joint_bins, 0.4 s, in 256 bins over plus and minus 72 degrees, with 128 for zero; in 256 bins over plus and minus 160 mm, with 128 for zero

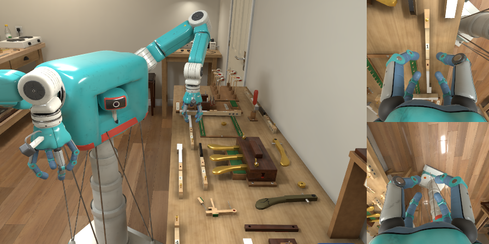R joints 94 112 -81 126 -68 91 54, 305 -438 1068, -1 0 -100, -94 35 1, 42, tips 0 -27 123, 27 0 123, 0 28 123, -27 0 123. L joints 124 69 -126 137 -79 53 -29, 319 244 961, 0 0 -100, -26 -96 0, 48, tips 0 31 123, 31 0 123, 0 -31 123, -31 0 123. Torso joints 433. Base. Camera 845 -792 1460, -44 80 -41, 87 49 2

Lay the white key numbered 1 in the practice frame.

128 128 128 128 128 128 128 84 128 128 128 128 128 128 128 128 128 128 128 128 117 112 130 120 119 120 139 99 128 128 128 128 128 128 128 128 128 128 128 128 128 128 128 128
